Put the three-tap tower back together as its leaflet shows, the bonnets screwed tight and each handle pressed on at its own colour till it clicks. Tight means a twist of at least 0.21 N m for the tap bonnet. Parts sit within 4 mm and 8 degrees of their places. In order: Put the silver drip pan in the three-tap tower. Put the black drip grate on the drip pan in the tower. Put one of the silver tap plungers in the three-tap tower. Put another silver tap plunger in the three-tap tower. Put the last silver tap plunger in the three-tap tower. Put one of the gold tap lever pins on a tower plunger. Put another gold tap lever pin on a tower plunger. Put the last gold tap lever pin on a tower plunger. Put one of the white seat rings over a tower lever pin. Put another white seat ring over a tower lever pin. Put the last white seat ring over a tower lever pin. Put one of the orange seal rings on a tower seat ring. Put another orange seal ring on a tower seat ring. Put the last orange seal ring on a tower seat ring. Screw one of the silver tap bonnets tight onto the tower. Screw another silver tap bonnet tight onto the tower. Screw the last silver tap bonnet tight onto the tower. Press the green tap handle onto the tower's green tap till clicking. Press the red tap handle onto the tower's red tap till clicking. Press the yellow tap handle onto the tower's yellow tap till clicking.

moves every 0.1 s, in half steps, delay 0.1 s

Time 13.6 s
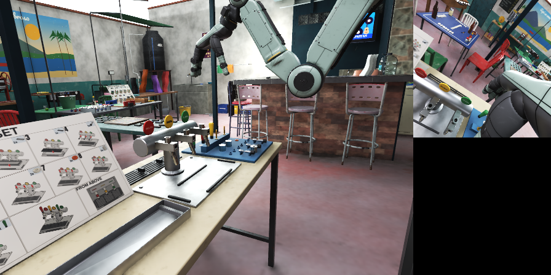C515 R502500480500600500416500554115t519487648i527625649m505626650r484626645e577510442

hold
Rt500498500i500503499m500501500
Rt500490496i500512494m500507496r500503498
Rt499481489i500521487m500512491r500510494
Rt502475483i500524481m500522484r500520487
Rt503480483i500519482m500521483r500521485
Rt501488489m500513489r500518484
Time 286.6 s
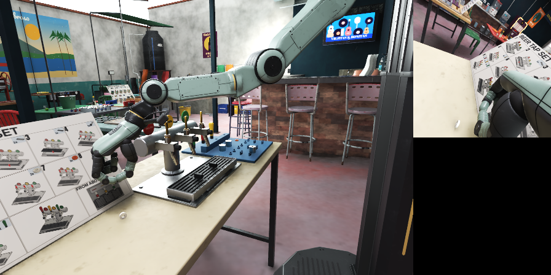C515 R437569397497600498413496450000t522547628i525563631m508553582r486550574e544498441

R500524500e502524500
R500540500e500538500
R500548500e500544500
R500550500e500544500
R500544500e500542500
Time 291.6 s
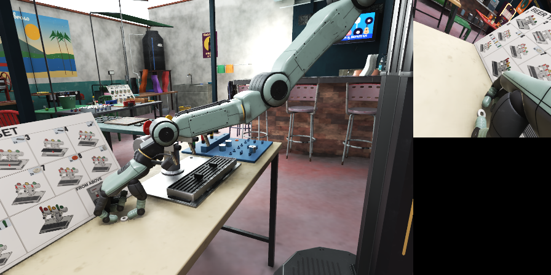C515 R440594392496600498406496466011t522535629i523578630m508553589r487548580e547515436

Rt500501500i500498500
Rt500505500i500495500
hold
Ri500495500
Ri500495500
Rt500501500i500495500
Rt500498499i500499499
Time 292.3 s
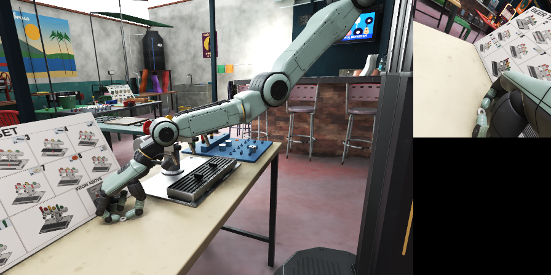C515 R440594392496600498406496466003t522540629i524571631m508553589r487548580e547515436

Rt501501498i501497498m500500497r500500497
Rm500500496r500500496
Rt501504499i501496499
Rm500500496r500500497
Rt500504499m500500496r500500497
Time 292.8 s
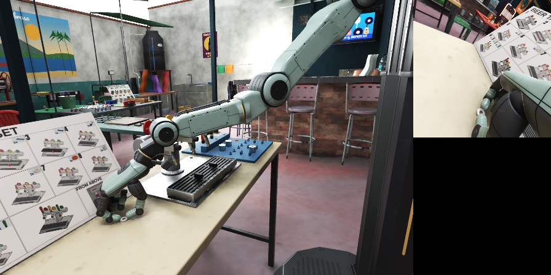C515 R440594392496600498406496466004t523539628i525570631m508553586r487548576e547515436

Ri500496498m500500496r500500497
Rm500500496r500501497
hold
R500498500m500500497r500501497
hold
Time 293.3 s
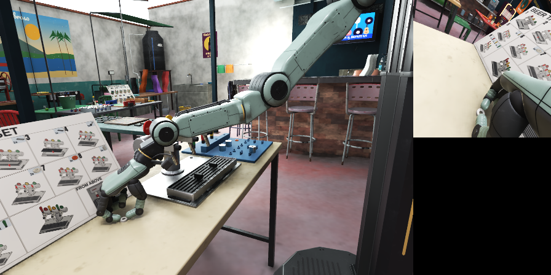C515 R440594392496600498406496466003t522539629i524570631m508553579r487549572e547515436

R500496500
R500494500
R500494500
R500494500
R500494500
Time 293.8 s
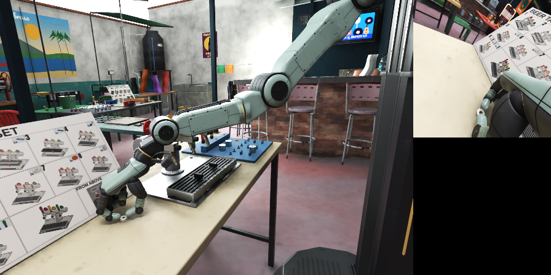C515 R440593392496600498406496466003t522539629i524570631m508553578r487550570e547515436

R500492500
R500492500
hold
hold
hold
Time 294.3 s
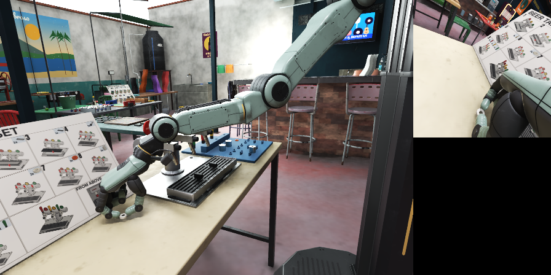C515 R440592392496600498406496466003t522539629i524570631m508553578r487550570e548516437

R502488502
R502474504
R507460509
R514448517
R523438526500502500500
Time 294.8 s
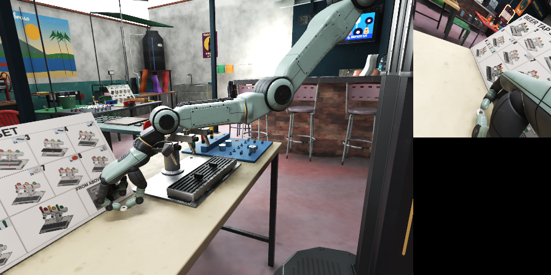C515 R441585394496600498406496466003t522539629i524570631m508553578r487550570e550518438

R527436533
R532430539
R537424545500502498500
R539420550
R539416552502502498500
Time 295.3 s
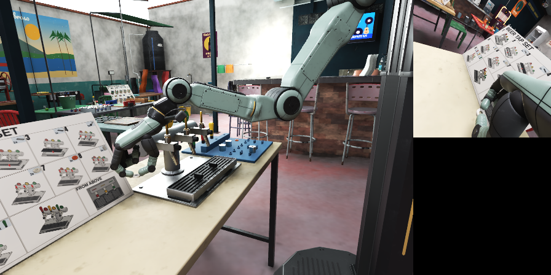C515 R450565404495600498405495468003t522539629i524570631m508553578r487550570e559527443

R538416555502506498500
R538418559502510496500
R535422565500514498500
R531426569500516498500
R534436575500518498500
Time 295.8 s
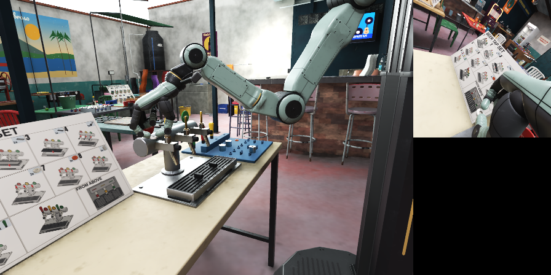C515 R460543420494600498403494476003t522539629i524570631m508553578r487550570e564531449

R534444581500518498500
R539458589502516498500
R541470592502514496500
R543480594502512496500
R543482594502510496500
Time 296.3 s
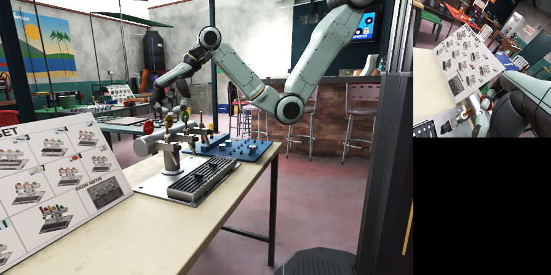C515 R471531443495600498401495491003t522539629i524570631m508553578r487550570e566533456

R538490583502508496500
R530498563500506496500
R520506542502504498500
R510512523502504498500
R503512510
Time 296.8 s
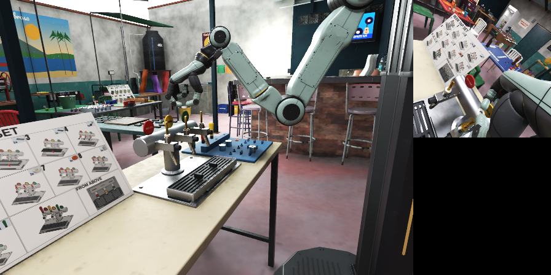C515 R479530460496600499400496497003t522539629i524570631m508553578r487550570e571535464

hold
hold
hold
R500506500
R500514500
R500520500500500498500
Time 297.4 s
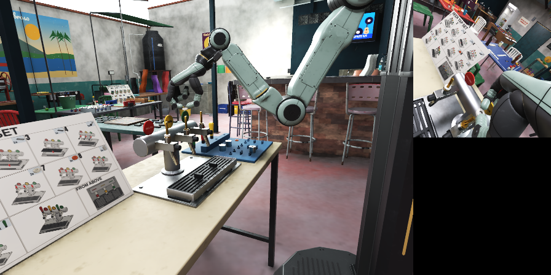C515 R479531461497600499400497498003t522539629i524570631m508553578r487550570e572536464

R500522500
R500522500
R500522500
R500524500
R500526500
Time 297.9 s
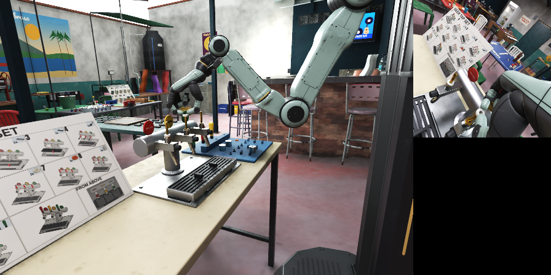C515 R479537461498600499400498498003t522539629i524570631m508553578r487550570e575537464

R500528500
R500530500
R500528500
R502526500
R502520500
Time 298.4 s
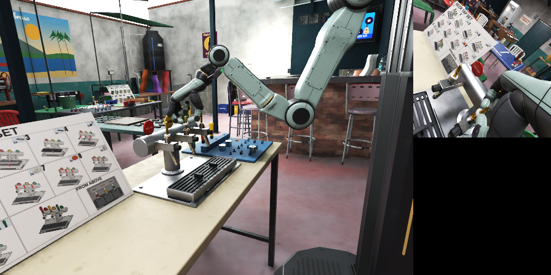C515 R479545461498600499400498498003t522539629i524570631m508553578r487550570e579539463

R500514500t499503499r500501499
hold
hold
R500502500
hold
